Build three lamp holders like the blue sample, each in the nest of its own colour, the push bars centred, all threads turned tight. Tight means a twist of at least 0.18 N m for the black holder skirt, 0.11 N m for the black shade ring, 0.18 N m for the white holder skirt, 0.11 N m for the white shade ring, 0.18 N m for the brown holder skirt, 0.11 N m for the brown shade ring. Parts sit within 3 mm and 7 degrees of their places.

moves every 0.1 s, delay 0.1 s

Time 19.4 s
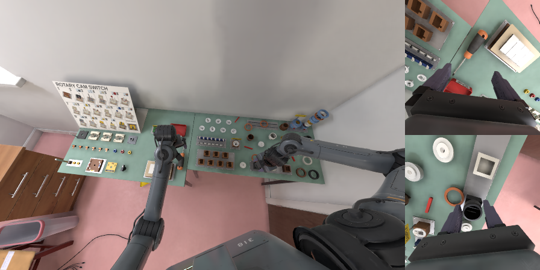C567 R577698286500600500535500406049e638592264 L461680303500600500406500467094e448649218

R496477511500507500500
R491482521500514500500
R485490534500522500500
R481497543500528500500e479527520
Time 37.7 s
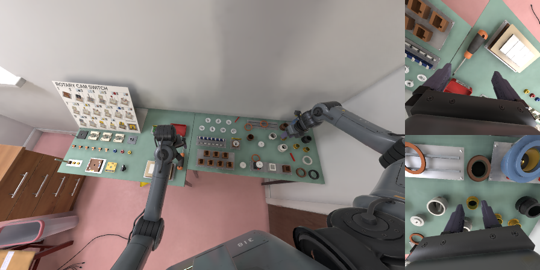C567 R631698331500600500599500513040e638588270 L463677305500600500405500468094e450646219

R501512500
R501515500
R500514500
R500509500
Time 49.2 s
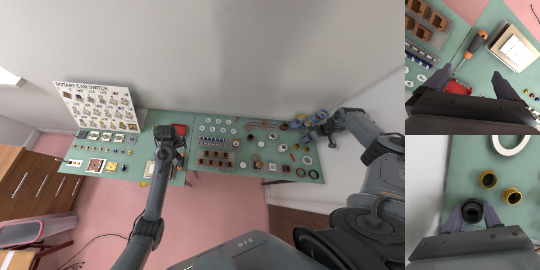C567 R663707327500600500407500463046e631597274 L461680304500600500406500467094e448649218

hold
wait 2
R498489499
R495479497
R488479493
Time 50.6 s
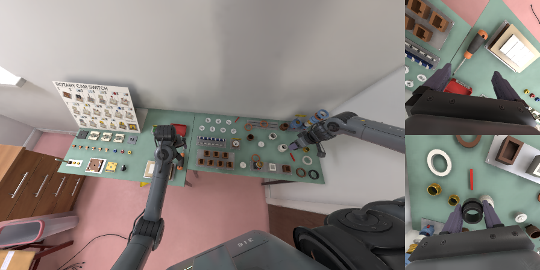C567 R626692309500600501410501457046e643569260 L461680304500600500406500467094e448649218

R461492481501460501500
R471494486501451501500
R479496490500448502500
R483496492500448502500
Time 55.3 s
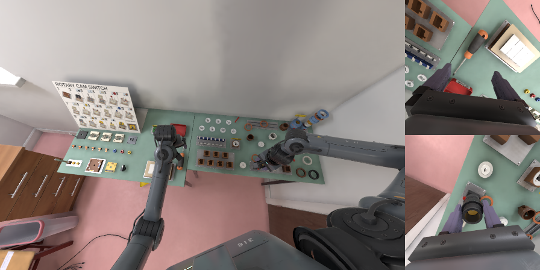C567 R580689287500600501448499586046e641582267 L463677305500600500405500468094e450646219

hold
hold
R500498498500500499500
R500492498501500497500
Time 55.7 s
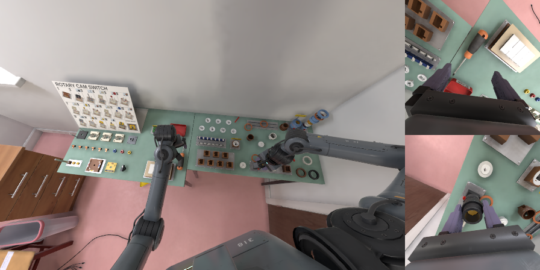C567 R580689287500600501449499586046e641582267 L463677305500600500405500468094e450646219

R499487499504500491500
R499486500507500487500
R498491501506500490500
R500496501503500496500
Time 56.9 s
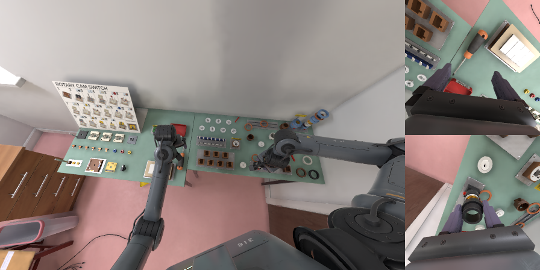C567 R580685287515598509449500586046e637590271 L463677305500600500405500468094e450646219

R500509500
R500507500
R500505500
R501503501
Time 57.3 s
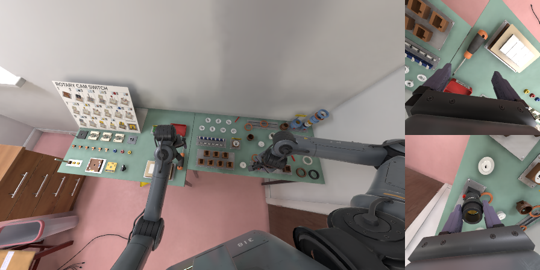C567 R577691286515598509448500585046e634594270 L461679304500600500406500467094e448649218

R502501501
R502501501498500502500
R501502500497500505500
R500502499496500506500
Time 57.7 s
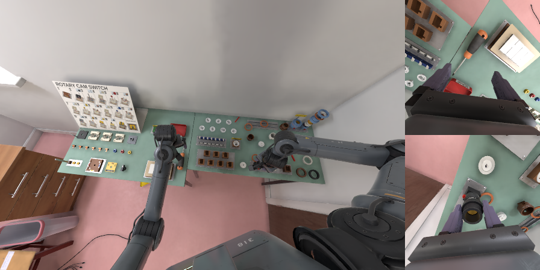C567 R578692286511599507448500585046e636592269 L461679304500600500406500467094e448649218

R499501499496500507500
R498502500496500507500
R499502500496500507500
hold
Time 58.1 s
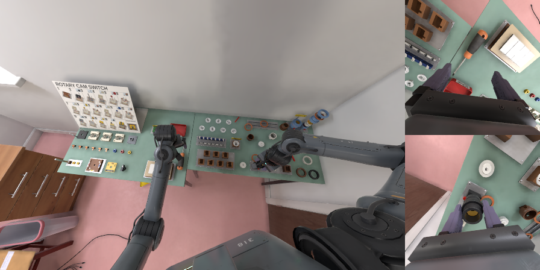C567 R577693286501600501448500585046e638587267 L461679304500600500406500467094e448649218

hold
hold
R499503500
R500505500500504500500
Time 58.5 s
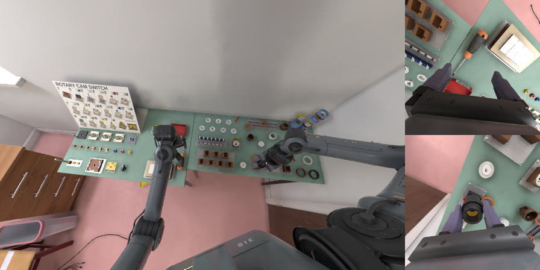C567 R577693286500600500448500585046e638587267 L461679304500600500406500467094e448649218

R500504499500522500500
R500502500500542500500
R500501500500550500500
R500501500501552500500
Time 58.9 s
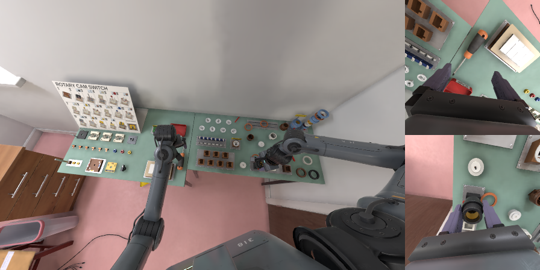C567 R579691287500600499498501600046e641584267 L463677305500600500405500468094e450646219

R500501500501553500500
R501501501500553500500
R501501501500553500500
R501501500500552499500
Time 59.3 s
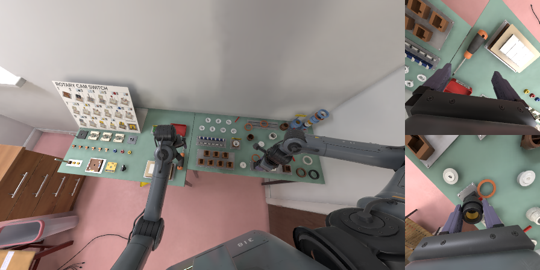C567 R577694286500600500570501571046e638587266 L461679303500600500406500467094e448649218

R501501500500552499500
R501501500501552500500
R501501500501553500500
R501501500500553499500
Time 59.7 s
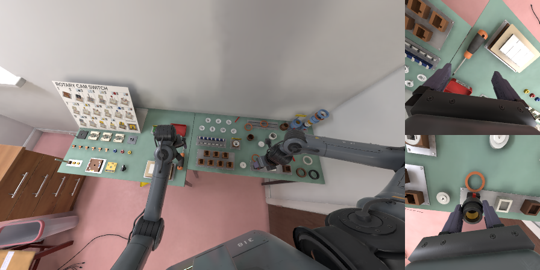C567 R579691287499600500600501499046e641585266 L463677305500600500405500468094e450646219

R501501500499552499500
R501501500500552500500
R501501500500552500500
R501501500500552499500
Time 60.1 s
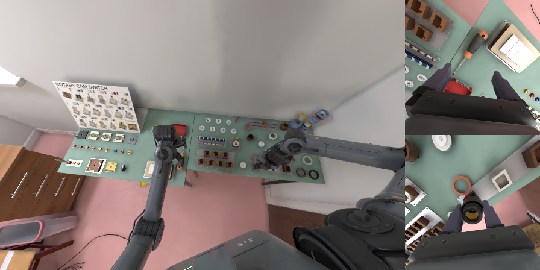C567 R579692287499600500569501428046e641585266 L463677305500600500405500468094e450646219

R501501500500552499500
R501501500500552500500
R501501500500552500500
R501501500499552500500
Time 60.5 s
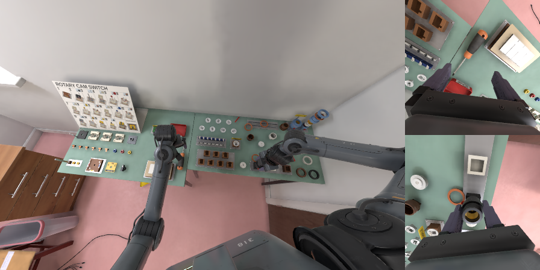C567 R577694286500600501498501400046e639588265 L461679304500600500406500467094e448649218

R501501500499552500500e499499502
R500501500500552500500
R500501500500552500500
R500501500500553500500
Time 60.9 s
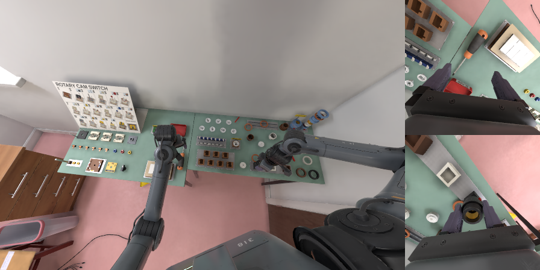C567 R579692287500600500427500432046e641586266 L463677305500600500405500468094e450646219

R500501500500553500500
R500501500500552500500
R500501500500552500500
R500501500500549500500
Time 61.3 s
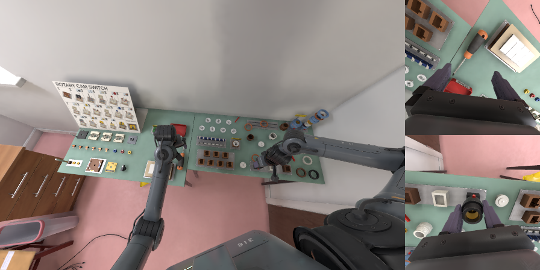C567 R577695286500600500400500504046e638589265 L461680304500600500406500467094e448649218

R500501500500534500500
R500501500500517500510
R500501500500507500507
hold
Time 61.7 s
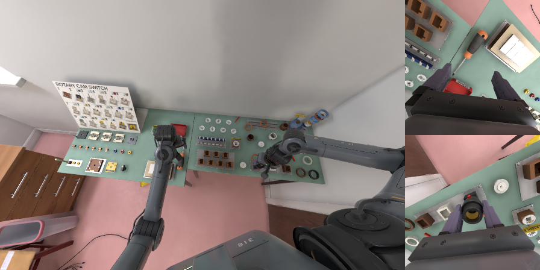C567 R577695286501600500407501537046e638590265 L461680304500600500406500467094e448649218

hold
R500500500500496501500
R500500500500477501500
R500500500500457500500
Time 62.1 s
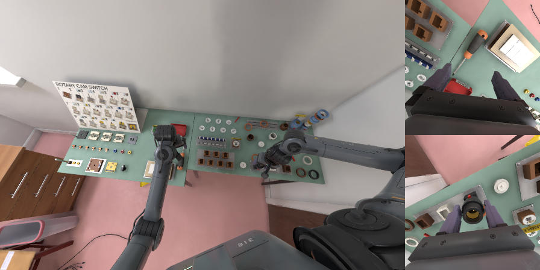C567 R577695286500600500403500523053e639589265 L461680304500600500406500467094e448649218

R500500500500448500500
R500500500500446500500
R500500501500446500500
R500500500500446500500
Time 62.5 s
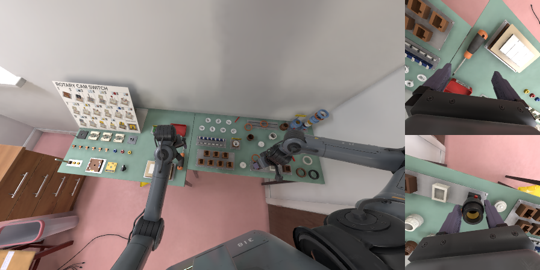C567 R577695286500600500411500455053e639589265 L461680304500600500406500467094e448649218

R500500500500447500500
R500500500501447500500
R500500500501446500500
R500500500500446499500
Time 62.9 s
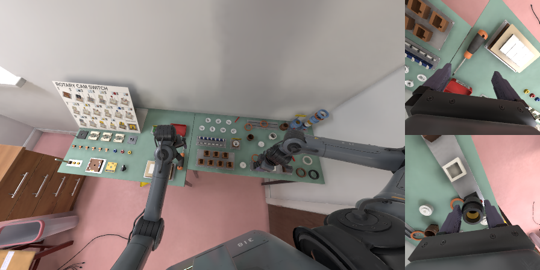C567 R580692287500600500481500402053e641586265 L463677305500600500405500468094e450646219

R500499500500446499500
R500500500500446500500
R500500500500447500500
R500500500500447500500
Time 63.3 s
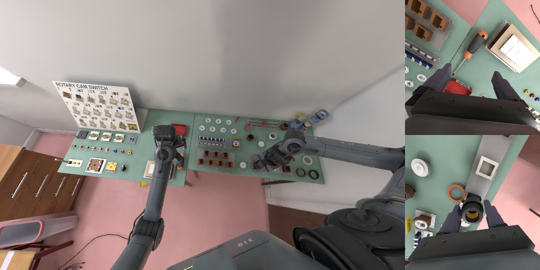C567 R580692287500600500559500419053e641586266 L463677305500600500405500468094e450646219

R500500500500446500500
R500500500500446500500
R500500500500447500500
R500500500500447500500
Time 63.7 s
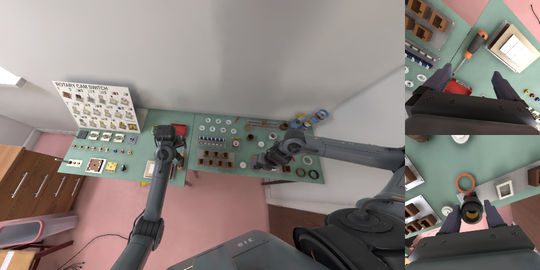C567 R577695286500600500599500488053e638588265 L461680304500600500406500467094e448649218

R500500500500446500500
R500500500500446500500e499497503
R500500500500447500500
R500500501500447500500
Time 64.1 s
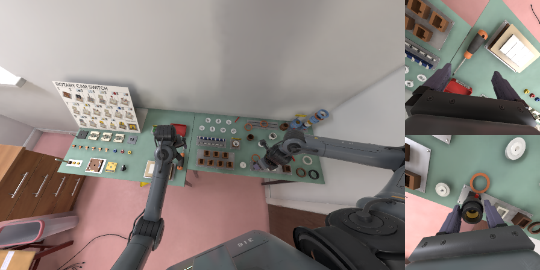C567 R577695286500600500577500564053e638588266 L461680304500600500406500467094e448649218

R500500500500446500500
R500500500500446500500
R500500500500446500500
R500500500500446500500
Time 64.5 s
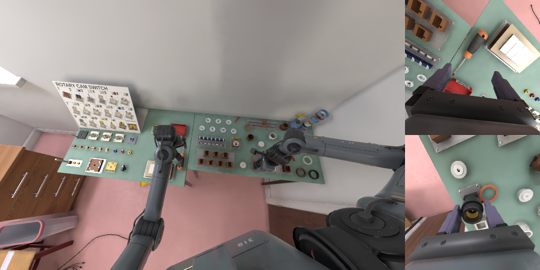C567 R577695286500600500505500600053e638588266 L461680304500600500406500467094e448649218

R500500500500447500500
R500500500500450500483
R500499500500465500500
R500499499500483500500
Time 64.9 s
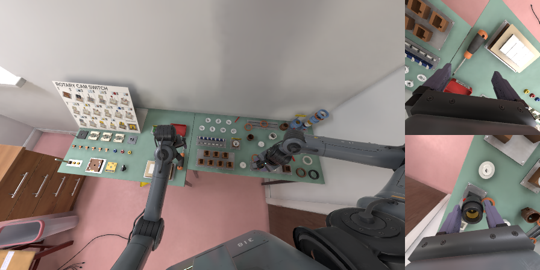C567 R577695286500600500440500580046e638587266 L461680304500600500406500467094e448649218

R501499499500494500500
hold
R500500500
hold
hold
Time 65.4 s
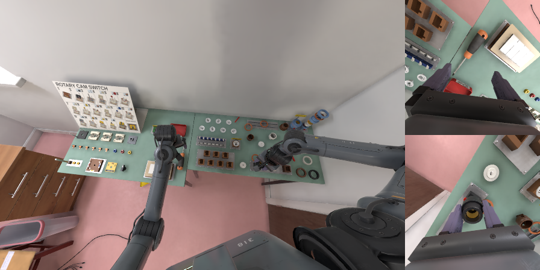C567 R580692287500600500436500577045e641584267 L463677305500600500405500468094e450646219

hold
R500500500500522500500
R500500500500545500500
R500500500500553500500
R500500500500554500500
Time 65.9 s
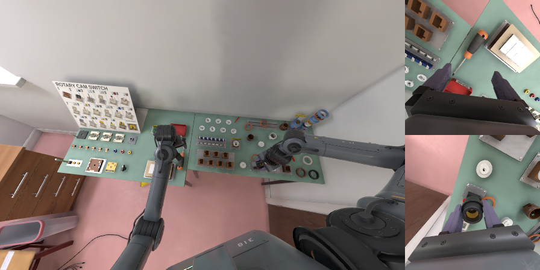C567 R580692287500600500475500597045e641585267 L463677305500600500405500468094e450646219

R500500500500554500500
R500500500500554500500
R500500500500554500500
R500500500500554500500
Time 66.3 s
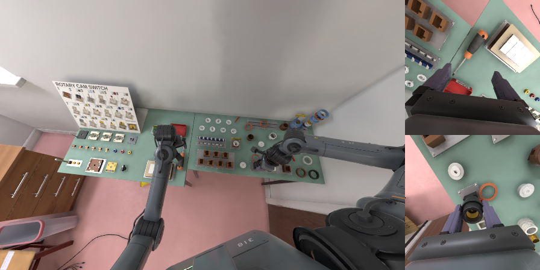C567 R577695286500600500553500585045e638588266 L461680304500600500406500467094e448649218

R501500500500554500500
R501500500500553500500
R501500500500553500500
R501500500500554499500
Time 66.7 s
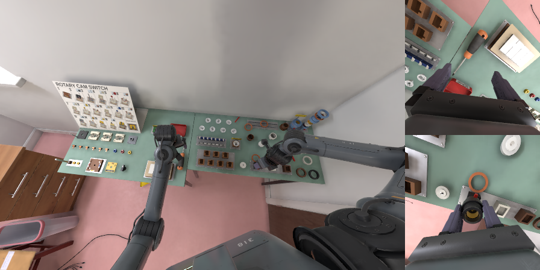C567 R577695286500600500598501520045e639588265 L461680304500600500406500467094e448649218

R501500501500554499500
R501500501500554499500
R501500500500554500500e500498501
R501500500501554500500
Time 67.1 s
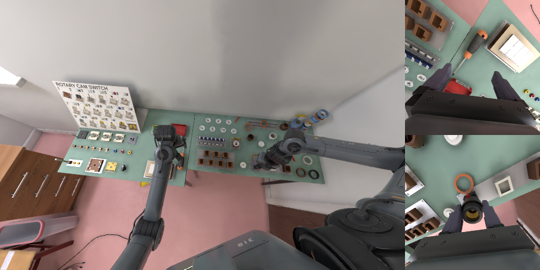C567 R577695286500600500581500442045e639588266 L461680303500600500406500467094e448649218

R501499500500554499500
R501499500500554499500
R501500501500554500500
R502500500500554500500
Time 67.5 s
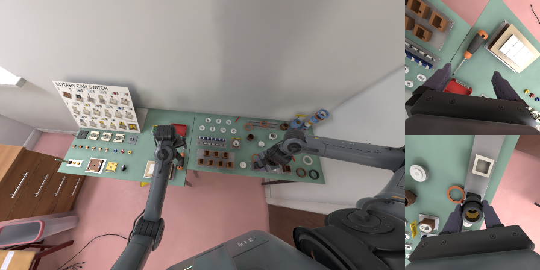C567 R577695286500600500512500401045e639588265 L461679304500600500406500467094e448649218

R501500500500554500500
R501500500500554499500
R501500500500553499500
R501500500500554500500
